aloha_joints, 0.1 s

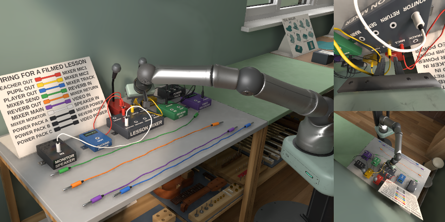R joints -4 63 -54 50 12 60 61, 720 -331 109, 7 -65 -76, 99 11 0, 24. Torso joints 328. Base. Camera 994 938 687, -28 -86 -43, -95 30 3
[-0.072, 1.102, -0.948, 0.867, 0.209, 1.045, 1.063, 0.21, 0.328, 0.000, 0.000, 0.000]

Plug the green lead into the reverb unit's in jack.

[-0.071, 1.099, -0.948, 0.863, 0.208, 1.050, 1.062, 0.21, 0.328, 0.000, 0.000, 0.000]
